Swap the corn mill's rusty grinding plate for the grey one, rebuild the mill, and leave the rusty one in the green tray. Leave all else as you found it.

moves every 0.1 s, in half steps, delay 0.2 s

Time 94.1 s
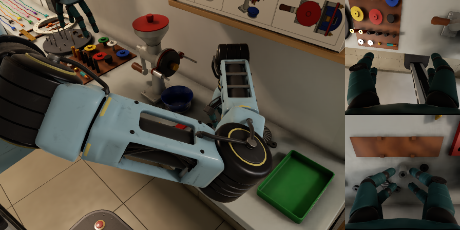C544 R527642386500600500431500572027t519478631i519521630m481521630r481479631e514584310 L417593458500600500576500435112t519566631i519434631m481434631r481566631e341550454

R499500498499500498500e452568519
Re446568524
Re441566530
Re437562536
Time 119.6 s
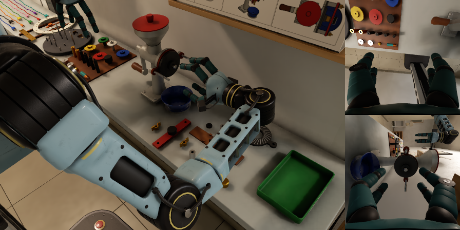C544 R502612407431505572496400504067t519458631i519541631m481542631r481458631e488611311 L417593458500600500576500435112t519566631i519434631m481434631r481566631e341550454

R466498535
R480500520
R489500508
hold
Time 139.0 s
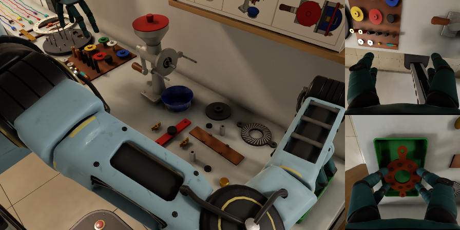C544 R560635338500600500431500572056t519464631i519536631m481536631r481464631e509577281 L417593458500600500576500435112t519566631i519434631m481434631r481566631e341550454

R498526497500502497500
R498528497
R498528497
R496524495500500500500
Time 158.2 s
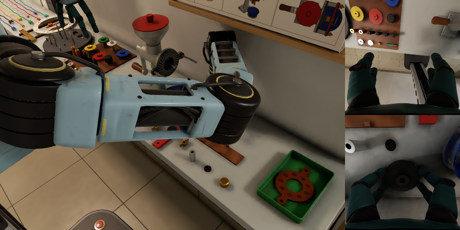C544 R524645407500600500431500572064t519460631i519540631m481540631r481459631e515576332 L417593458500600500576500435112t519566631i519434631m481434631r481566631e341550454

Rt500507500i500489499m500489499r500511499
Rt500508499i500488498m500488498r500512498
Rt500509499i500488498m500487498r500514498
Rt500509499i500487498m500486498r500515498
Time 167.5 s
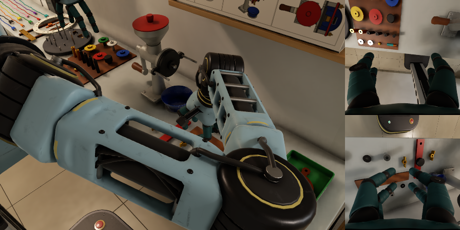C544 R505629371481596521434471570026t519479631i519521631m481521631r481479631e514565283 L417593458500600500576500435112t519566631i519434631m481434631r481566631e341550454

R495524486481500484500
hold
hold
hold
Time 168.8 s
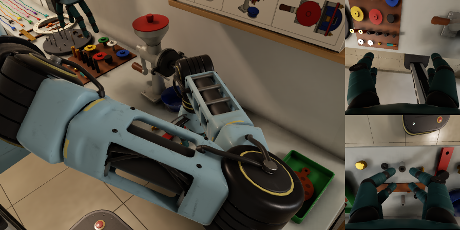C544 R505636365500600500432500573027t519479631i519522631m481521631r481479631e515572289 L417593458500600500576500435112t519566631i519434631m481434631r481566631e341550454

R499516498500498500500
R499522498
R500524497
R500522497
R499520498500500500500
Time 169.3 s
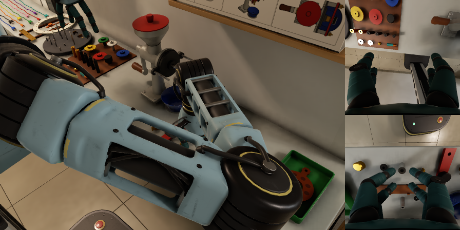C544 R505638364500600500431500572027t519479631i519522631m481521631r481479631e515572289 L417593458500600500576500435112t519566631i519434631m481434631r481566631e341550454

hold
R500506500
hold
R499500498t500505500i500494500m500495500r500505500
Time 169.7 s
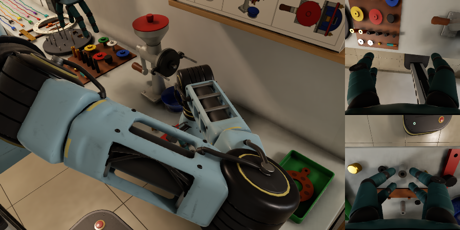C544 R505642364500600500431500572027t519479631i519522631m481521631r481479631e514574289 L417593458500600500576500435112t519566631i519434631m481434631r481566631e341550454

hold
Rt500505500m500495500r500505500
Rt500505500i500494500m500495500r500505500
Rt500505500i500494500m500495500r500505500
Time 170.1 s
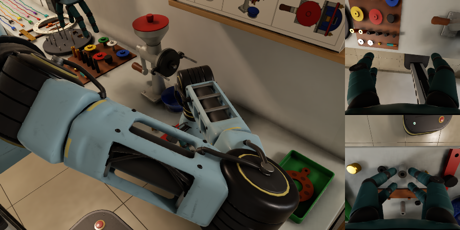C544 R505642364500600500431500572020t519482631i519518631m481518631r481481631e514574290 L417593458500600500576500435112t519566631i519434631m481434631r481566631e341550454

Rt500505500i500494500m500495500r500505500
Rt500499500i500500499m500495500r500505500
Rt500499499m500495500r500505500
Rm500495500r500505500
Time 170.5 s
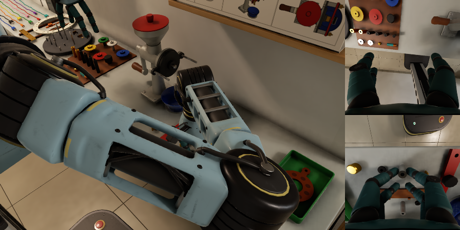C544 R505642364500600500431500572013t519486632i519515632m481513631r481487631e514574289 L417593458500600500576500435112t519566631i519434631m481434631r481566631e341550454

Rm500495500r500505500
Rm500495500r500505500
Rt500503499i500495498m500496498r500504498
Rt500507498i500490496m500492495r500508495
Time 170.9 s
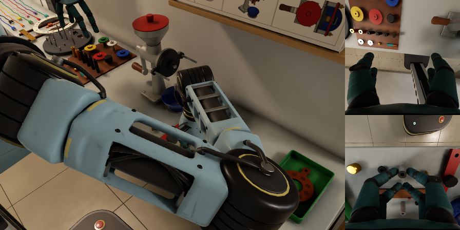C544 R505642364500600500431500572015t519484631i519515631m481508631r481492631e514574289 L417593458500600500576500435112t519566631i519434631m481434631r481566631e341550454

Rt500508497i500488496m500490494r500510494
Rm500490495
hold
Rt500506498i500489496
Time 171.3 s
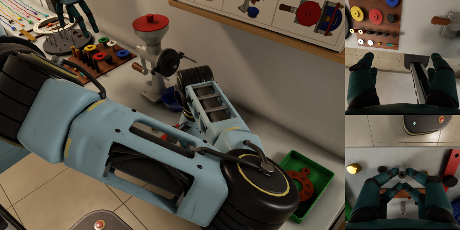C544 R505642364500600500431500572011t519486630i519514630m481506630r481494630e514574289 L417593458500600500576500435112t519566631i519434631m481434631r481566631e341550454

hold
hold
R499492498
R500484500501500502500
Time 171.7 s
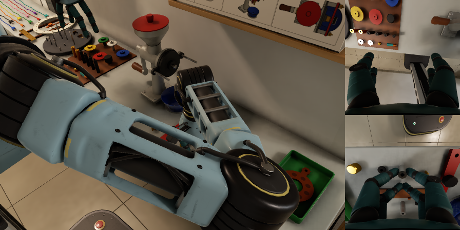C544 R505642364500600500431500572011t519486630i519513631m481506630r481494630e514574289 L417593458500600500576500435112t519566631i519434631m481434631r481566631e341550454

R500474503506500505500
R500468507514500512500
R499464513522500521500
R498464518528500529500
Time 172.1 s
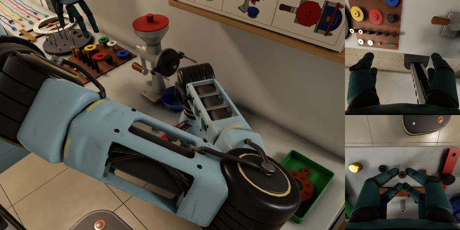C544 R505640365499600501431498572011t519486630i519513631m481506630r481494630e514573289 L417593458500600500576500435112t519566631i519434631m481434631r481566631e341550454

R498466524532500531500
R498468528535500531500
R499470530535500531500
R499472530535500531500
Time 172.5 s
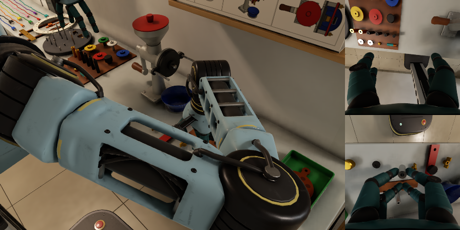C544 R504634368484597516433478570011t519486630i519513631m481506630r481494630e514567284 L417593458500600500576500435112t519566631i519434631m481434631r481566631e341550454

R499472530536500533500
R498474528536500533500
R499472530535500531500
R498474531535502531500
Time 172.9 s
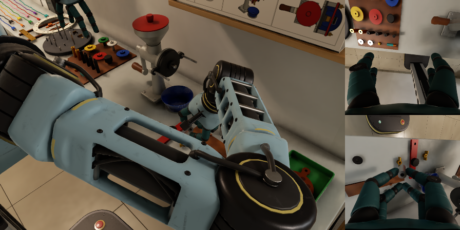C544 R504629374466587535439451563011t519486630i519513631m481506630r481494630e513564280 L417593458500600500576500435112t519566631i519434631m481434631r481566631e341550454

R498474531535502531500
R497474530533500533500
R497474530533500533500
R495474531535500531500
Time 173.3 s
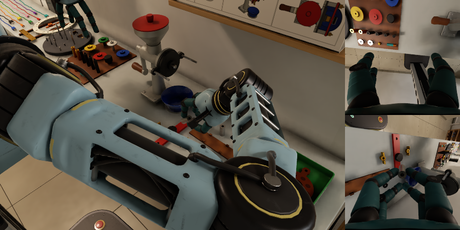C544 R503624380451570552452428550011t519486630i519513631m481506630r481494630e512565280 L417593458500600500576500435112t519566631i519434631m481434631r481566631e341550454

R496474532535500531500
R496474532535500531500
R496476532535502531500
R493478532533502533500
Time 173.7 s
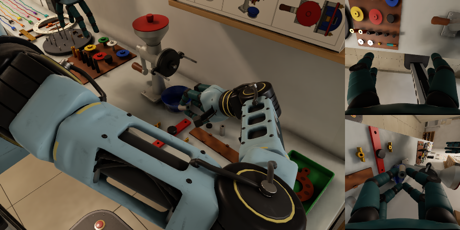C544 R502619386438547563468412534011t519486630i519513631m481506630r481494630e512570282 L417593458500600500576500435112t519566631i519434631m481434631r481566631e341550454

R490478534533502533500
R487480534532500531500
R483484534529500526500
R479490532521500519500
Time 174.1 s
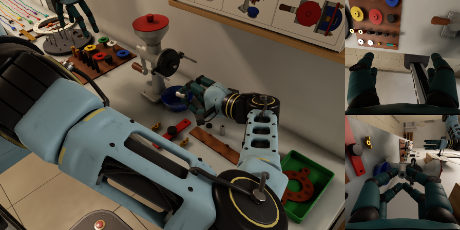C544 R502614392432520571486402515011t519486630i519513631m481506630r481494630e510579286 L417593458500600500576500435112t519566631i519434631m481434631r481566631e341550454

R481494521
hold
R496498501
hold
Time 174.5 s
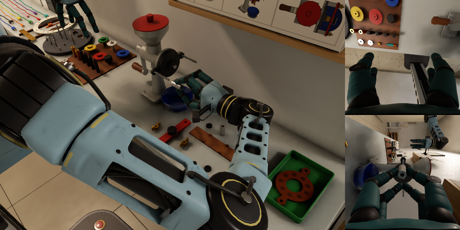C544 R499612398431501572500400501011t519486630i519513631m481506630r481494630e508587291 L417593458500600500576500435112t519566631i519434631m481434631r481566631e341550454

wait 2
R496498501501502502500
R492498503503504500500
R491498504
R492498506
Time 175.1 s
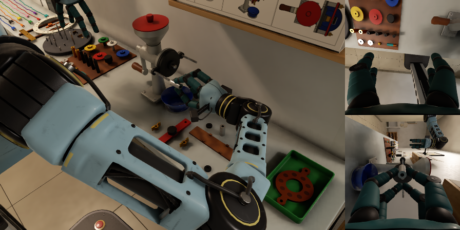C544 R498611398431500572500400500011t519486630i519513631m481506630r481494630e508588291 L417593458500600500576500435112t519566631i519434631m481434631r481566631e341550454

R492498506
R492498506
R492498506
R492498506
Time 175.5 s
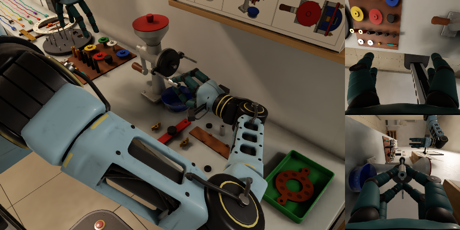C544 R497611400432499573500400499011t519486630i519513631m481506630r481494630e507588291 L417593458500600500576500435112t519566631i519434631m481434631r481566631e341550454

R494498505
hold
hold
hold
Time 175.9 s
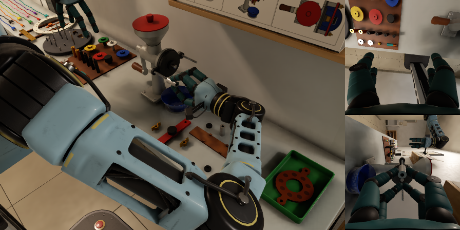C544 R496611401432499573500400499011t519486630i519513631m481506630r481494630e507589292 L417593458500600500576500435112t519566631i519434631m481434631r481566631e341550454

R490500507
R480500517
R471498528
R466498532
R466498535
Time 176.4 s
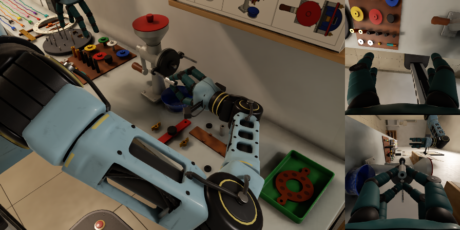C544 R494611402432499573500400499011t519486630i519513631m481506630r481494630e507589293 L417593458500600500576500435112t519566631i519434631m481434631r481566631e341550454

R466498532
R472498525
R478498518t500505499i500492497m500493497r500507497
R488498511t500502499i500497499m500498499r500502499
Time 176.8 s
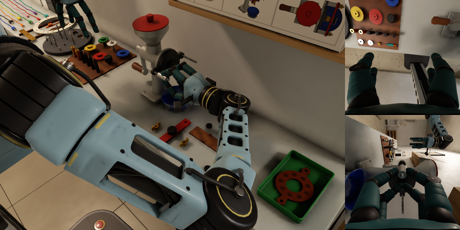C544 R489611408432499573500400499011t519486630i519513631m481506630r481494630e507592297 L417593458500600500576500435112t519566631i519434631m481434631r481566631e341550454

Rt500499500i500501500m500501500r500499500
Rt500497500i500503500m500503500r500497500
Rt500495500i500505500m500505500r500495500
Rt500491500i500509500m500513500r500488500
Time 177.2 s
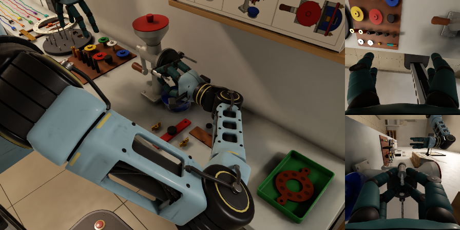C544 R486611411432499573500400499012t519485631i519514631m481507631r481493630e506593298 L417593458500600500576500435112t519566631i519434631m481434631r481566631e341550454

Rt500494500i500505500r500488500
Rt500498500i500503500m500510500
Rr500495500
hold
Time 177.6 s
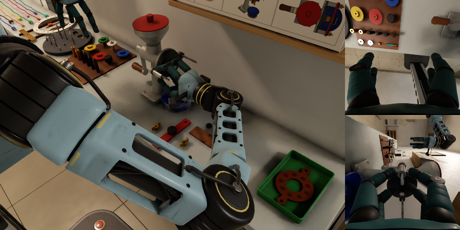C544 R486611411432499573500400499027t519478631i519521631m481516631r481484630e506593298 L417593458500600500576500435112t519566631i519434631m481434631r481566631e341550454

hold
hold
hold
hold
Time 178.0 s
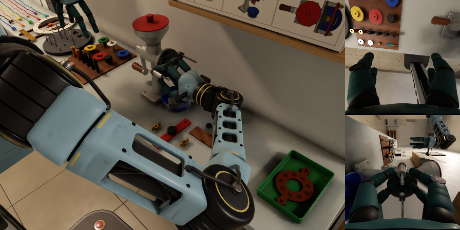C544 R486611411432499573500400499026t519478631i519521631m481521631r481479630e506593298 L417593458500600500576500435112t519566631i519434631m481434631r481566631e341550454

hold
hold
hold
hold
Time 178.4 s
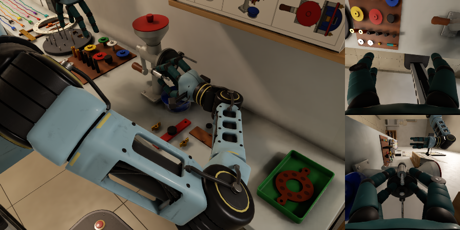C544 R486611411432500573500400499026t519478631i519521631m481521631r481479630e506593298 L417593458500600500576500435112t519566631i519434631m481434631r481566631e341550454

hold
Re488512501
Re472532503
Re455550506
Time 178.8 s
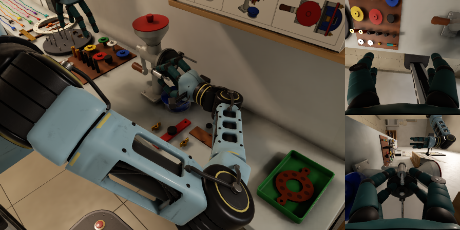C544 R486611411432499573500400499026t519478631i519521631m481521631r481479630e506593298 L417593458500600500576500435112t519566631i519434631m481434631r481566631e341550454

Re443560509
Re434562515
Re430560523
R499500498e428556530
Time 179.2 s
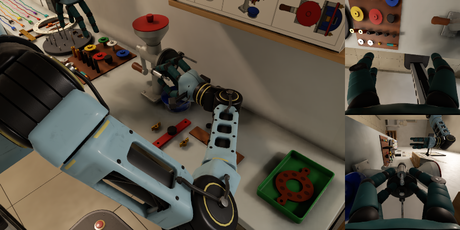C544 R486611411432499573500400499026t519478631i519521631m481521631r481479630e500600299 L417593458500600500576500435112t519566631i519434631m481434631r481566631e341550454

Re446540524
hold
hold
hold
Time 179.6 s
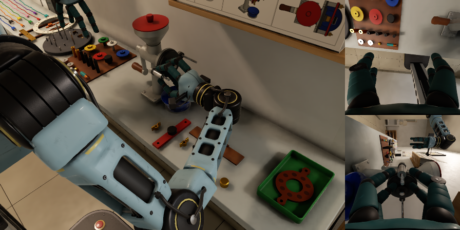C544 R486611411432500573500400499026t519478631i519521631m481521631r481479630e488610303 L417593458500600500576500435112t519566631i519434631m481434631r481566631e341550454

hold
hold
hold
R509500486
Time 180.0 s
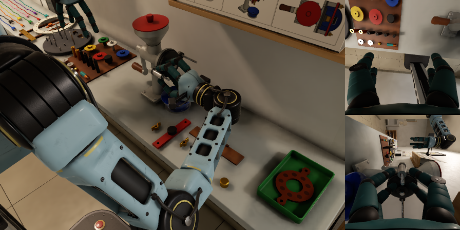C544 R486611411432500573500400499026t519478631i519521631m481521631r481479630e487610303 L417593458500600500576500435112t519566631i519434631m481434631r481566631e341550454

R521500475
R537500459
R546498447t500498500i500503500m500502500r500497500
R552500438494500495500
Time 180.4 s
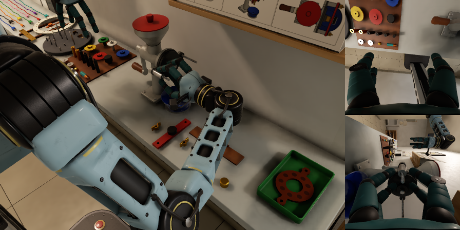C544 R487611409432500573500400499026t519478631i519521631m481521631r481479630e487610302 L417593458500600500576500435112t519566631i519434631m481434631r481566631e341550454

R554504431486500488500
R554512421472500475500e533458444
R548522413463498465500
R545528411455498458500
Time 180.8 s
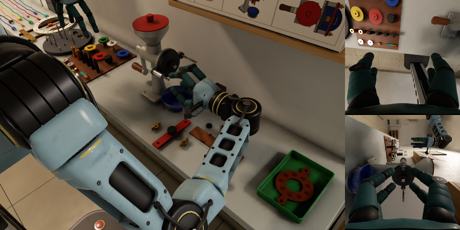C544 R496612400432504574497400503031t519477631i519523631m481523631r481477630e491606296 L417593458500600500576500435112t519566631i519434631m481434631r481566631e341550454

R538532413450498455500
R536532417450500455500
R535534418449500453500
R533534419450498455500e527422456
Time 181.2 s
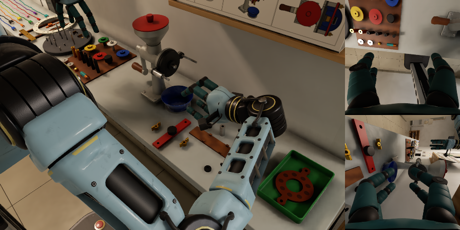C544 R505617384437537568475407527031t519476631i519524631m481523631r481476630e497595283 L417593458500600500576500435112t519566631i519434631m481434631r481566631e341550454

R533534419450498455500e523422464
R533534419450498455500e521424470
R533536419449498453500
R532538421449500453500
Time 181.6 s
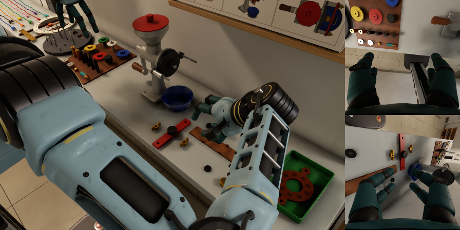C544 R512624370452571552451430552031t519476631i519524631m481523631r481476630e502581274 L417593458500600500576500435112t519566631i519434631m481434631r481566631e341550454

R530538422450500455500
R527538429451500456500
R524540434455498458500
R518540450463500465500
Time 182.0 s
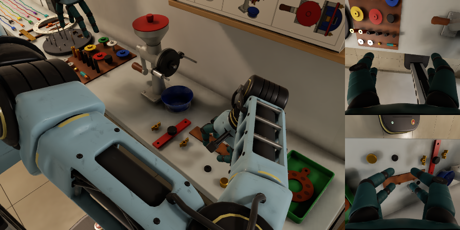C544 R519632356476593526436465568031t519476631i519524631m481523631r481476630e505568270 L417593458500600500576500435112t519566631i519434631m481434631r481566631e341550454

R510536466472500475500
R503522483485500486500
hold
hold
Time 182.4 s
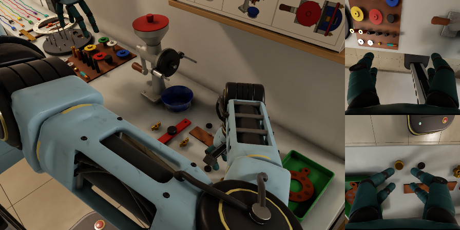C544 R523638347496600505432493573031t519476631i519524631m481523631r481476630e508564272 L417593458500600500576500435112t519566631i519434631m481434631r481566631e341550454

hold
R499500498
hold
hold
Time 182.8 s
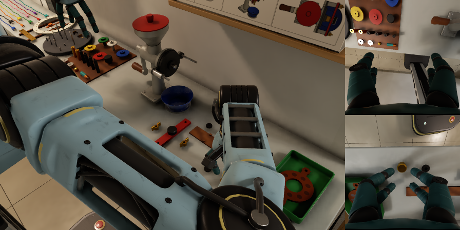C544 R523640345500600500431500573031t519476631i519524631m481523631r481476630e507566272 L417593458500600500576500435112t519566631i519434631m481434631r481566631e341550454

hold
hold
hold
hold
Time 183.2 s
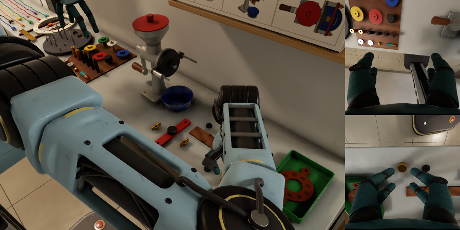C544 R523640345500600500431499573031t519476631i519524631m481523631r481476630e507566272 L417593458500600500576500435112t519566631i519434631m481434631r481566631e341550454

hold
hold
hold
hold
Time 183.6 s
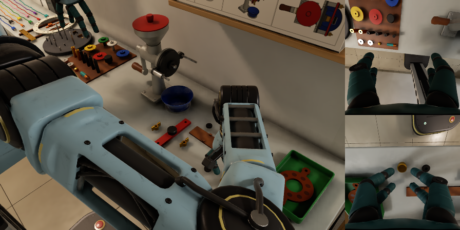C544 R523640345500600500431499573031t519476631i519524631m481523631r481476630e507566272 L417593458500600500576500435112t519566631i519434631m481434631r481566631e341550454

R498508497
R498516497
R498522497499498498500
R499522498
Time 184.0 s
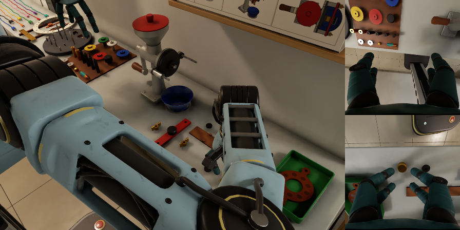C544 R523641345500600500431499573031t519476631i519524631m481523631r481476630e507566272 L417593458500600500576500435112t519566631i519434631m481434631r481566631e341550454

R499514498
hold
hold
Rt500504500i500496500m500496500r500504500
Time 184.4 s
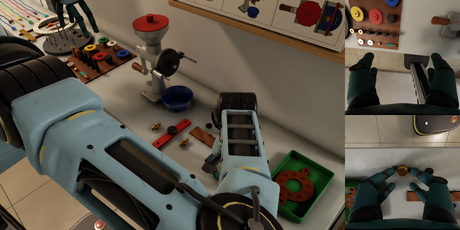C544 R523645345500600500431500572031t519476631i519524631m481523631r481476630e506570273 L417593458500600500576500435112t519566631i519434631m481434631r481566631e341550454

hold
Rt500504500i500496500m500496500
Rt500504500i500496500m500496500r500504500
Rt500504500i500496500m500496500
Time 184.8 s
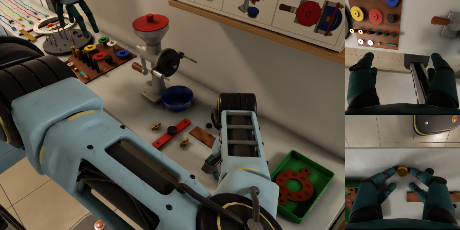C544 R523645345500600500431500572026t519479631i519522631m481521631r481478630e506570273 L417593458500600500576500435112t519566631i519434631m481434631r481566631e341550454

Rt500504500i500496500m500496500r500503500
Rt500502500i500496500m500496500r500503500
Rt500499500i500501500m500496500r500503500
Rm500496500r500503501
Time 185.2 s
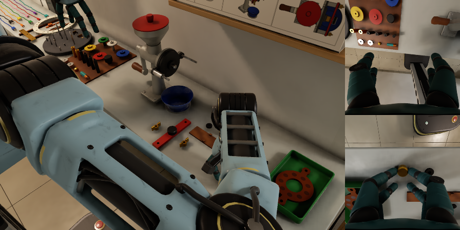C544 R523645345500600500431500572019t519483631i519518631m481517631r481482630e506570273 L417593458500600500576500435112t519566631i519434631m481434631r481566631e341550454

Rm500496501r500503501
Rm500496500r500504500
Rm500496500r500505500
Rm500495500r500505500
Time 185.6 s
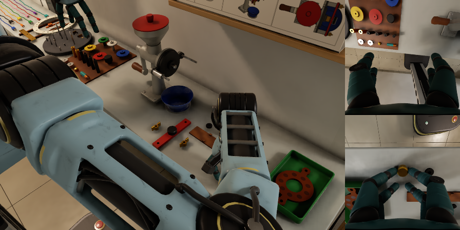C544 R523645345500600500431500572021t519482631i519519631m481513631r481485631e506570273 L417593458500600500576500435112t519566631i519434631m481434631r481566631e341550454

Rm500495500r500505500
Rm500495500r500505500
Rr500505500
Rt500502500i500497499m500497499r500503499
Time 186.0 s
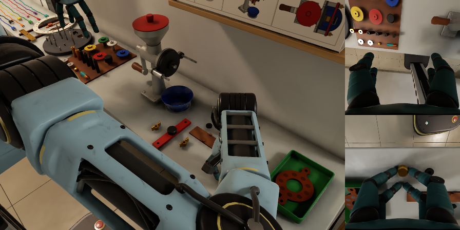C544 R523645345500600500431500572021t519482631i519519631m481508631r481490631e506570273 L417593458500600500576500435112t519566631i519434631m481434631r481566631e341550454

Rt500506498i500491497m500492496r500507496
Rt500505500i500495500m500498499r500503499
Rt500501500i500498500m500496499r500504499
Rt500504499i500494498m500492497r500509497
